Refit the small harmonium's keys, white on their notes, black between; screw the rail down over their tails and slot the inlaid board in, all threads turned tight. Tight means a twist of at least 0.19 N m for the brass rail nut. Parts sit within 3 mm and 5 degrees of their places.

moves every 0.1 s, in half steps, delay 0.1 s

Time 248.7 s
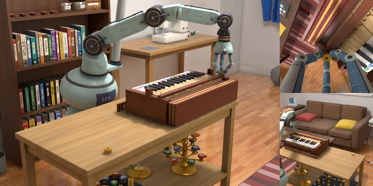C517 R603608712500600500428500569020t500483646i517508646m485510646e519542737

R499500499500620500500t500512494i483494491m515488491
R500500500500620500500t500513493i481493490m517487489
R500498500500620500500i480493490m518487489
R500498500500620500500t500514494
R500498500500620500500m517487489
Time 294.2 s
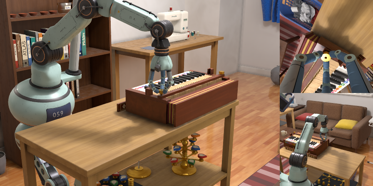C517 R522607626500600501426500567020t500481646i515508646m485508646e447524667

hold
R500502497500508500500
R501502499499550501500
R501504501499594501500
R501504501500614500500
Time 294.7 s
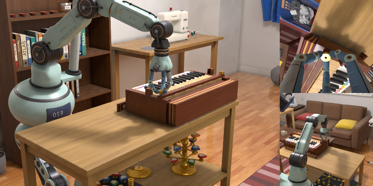C517 R521607626500600500438500578020t500481646i516508646m485508646e448524667

R503504500500618500500
R501502499499618501500
R501502499499620501500
R503502497500620500500
R503502497500620500500
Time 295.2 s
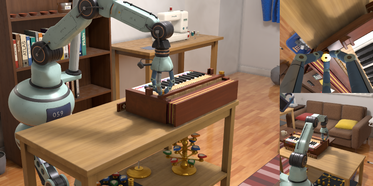C517 R522608626500600500541500591020t500481646i516508646m485509646e448525667

R501502496500620500500i483490490m513487491
R501502496500620500500
R501502496500618500500
R501502496500620500500
R498502496500620500500
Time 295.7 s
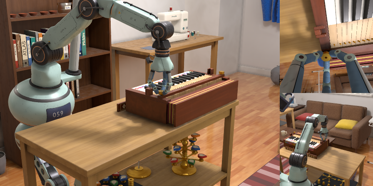C517 R522608626500600500600500502020t500481646i516507646m486509646e448525666

R498502496499620501500
R498502496499618501500
R498502496500620500500
R497502497500620500500i483491490m512487491
R497502497499620501500
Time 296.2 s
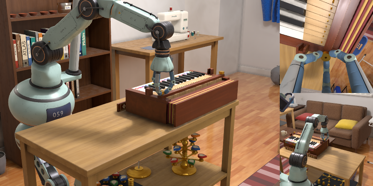C517 R522608625500600501546501411020t500481646i516507646m486508646e448525666

R497502497499620501500
R496500499500620500500
R497500500500620500500
R497502500499620501500
R497502500499620501500
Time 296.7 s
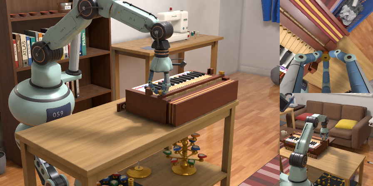C517 R521608625500600501440501420020t500480646i515507646m485508646e448525666

R499500501499620501500
R499500501499620501500i485491491
R499502501499612501500
R500500500500570500500
R500500500500524500500
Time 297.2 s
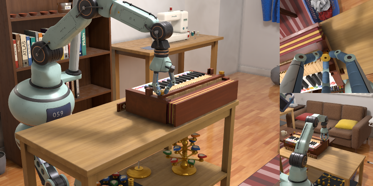C517 R521608626500600500402500518020t500480646i515508645m484507646e447524667

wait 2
Rt500508496i493495496m507494496
Rt500499500i499500500m501500500
Rt500498500i502501500m498501500
Rt500496500i503502500m497502500
Ri503502500m497501500
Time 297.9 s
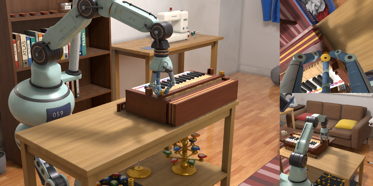C517 R521608626500600500404500528025t500477646i517509646m482509646e447524667

Ri502501500m498501500
Ri503502500m497502500
Rm498502500
R500500500500474500500i503502501m498502501
R501500499500426500500t500499501
R501500499500394500500
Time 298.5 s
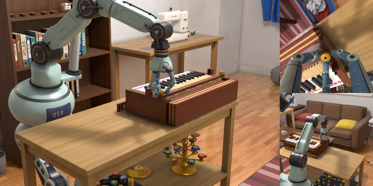C517 R521608626500600500402500520032t500476646i521512646m479511646e447524667

R500500500500382500500m500501500
R500500500501380499500
R500500500501382499500
R501500499500382500500
R503500500500380500500
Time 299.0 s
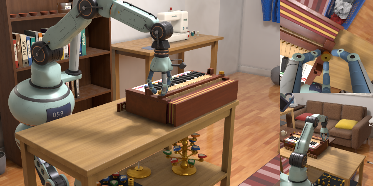C517 R521608626500600500434501425035t500475647i522512647m478512647e448524667

R503500500501380499500
R500500500501380499500
R499500499500380500500
R500500500500380500500
R500500500500380500500
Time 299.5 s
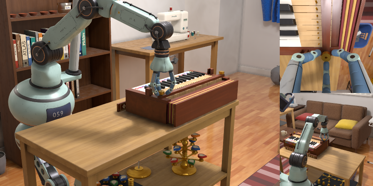C517 R522608625500600500540500408035t500475647i522512647m478513647e448525667

R500500500500382500500
R500500500500382500500
R500502500500380500500
R500500500500382500500
R500500500501380501500
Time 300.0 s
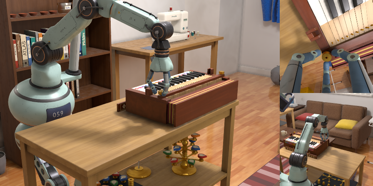C517 R522608625500600500600500496035t500475647i522512647m478513647e448525667

R500500500501380501500
R500500500501380499500
R500500500501380499500
R500500500500380500500
R500500500500382500500
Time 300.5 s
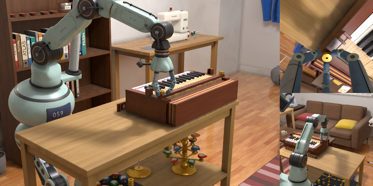C517 R522608625500600501547499588035t500475647i522512647m478513647e448525666

R500500500501382499500
R500500500501380499500
R500500500500380500500
R500500500500408500500
R500500500501454499500
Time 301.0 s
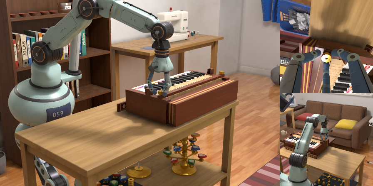C517 R522608625500600501441499581035t500475647i522512647m478513647e448525666

hold
hold
hold
Rt500506500i495498500m505497500
hold
Rt500506500i495497500m505497500
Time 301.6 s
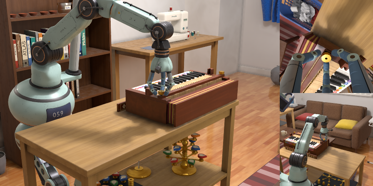C517 R522608625500600501426500567032t500476647i521512647m479512647e448525666

Rt500506500i495497500m505497500
Rt500501500i495497500m501500500
Rt500503499i499499499m503499499
Rt500508496i492495495m510494495
Rt500513494i487492492m516491491
R500500500499526501500i487492493
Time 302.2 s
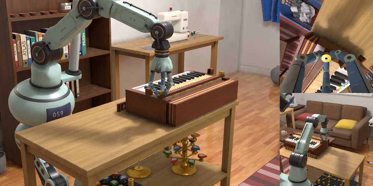C517 R522608625500600501426500567022t500481647i516509647m483510647e448525666

R500500500499574501500m515491492
R500500500500608500500
R500498500500620500500t500512494i485494492m514489492
R500500500499620501500t500513494i482494491m516488491
R500500500499620501500t500515493i481493490m518486489
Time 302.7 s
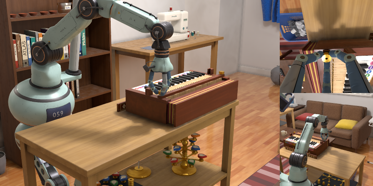C517 R522608626500600501486499599020t500483647i516507646m484511647e448525666

R500498500499618501500i480492489
R501498499500620500500
R501498499500620500500
R501498499499620501500
R501500499499618501500
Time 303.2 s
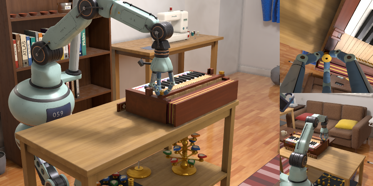C517 R521608626500600501589500545020t500483646i516508646m485510646e448525667

R501498499500620500500i479493489m517485489
R500498497500620500500
R501498496499620501500
R501498496499620501500
R500498497499620499500
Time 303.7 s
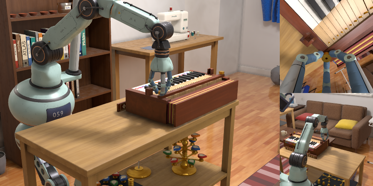C517 R522608626500600501586501449020t500482647i516507646m484510646e448525667

R498498496499620499500
R498498496499620501500t500516492i479495489
R498498496499622501500
R497498497500620500500
R497498497500620500500
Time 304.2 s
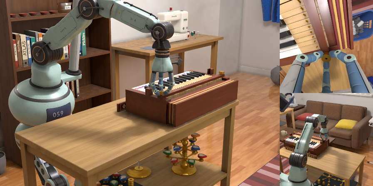C517 R522608626500600500491500400020t500482647i515508646m484509647e448525667

R497498497499618501500
R497498497499620501500
R497498497499620501500
R497498500499618501500
R497498500500618500500
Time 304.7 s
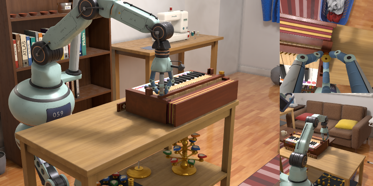C517 R522608625500600500406500465020t500482647i514508646m483509647e448525666

R497498500500594500500
R499498501500546500500
R499498501500512500500
hold
Ri482493490
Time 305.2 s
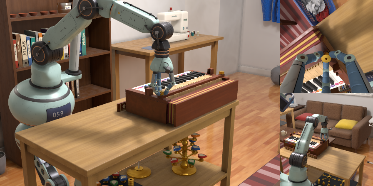C517 R522608625501600501404500529020t500482647i514509646m483509647e448525666

Rt500508497i490496496m510493495
Rt500499500i499500500m501500500
Rt500498500i502501500m498501500
Rt500496500i503502500m497502500
R500500500t500494499i506504499m495503499
Rt500494499m496503499
Rt500497499i504502500m498502499
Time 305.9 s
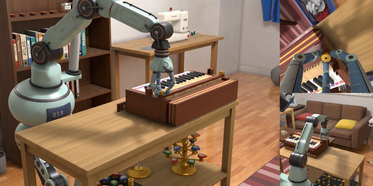C517 R522608625501600501404500529031t500476647i519511646m479511647e448525666

Rm500501500
R500500500500472500500t500501500
R500500500500426500500
R500500500500394500500
R500500500500382500500
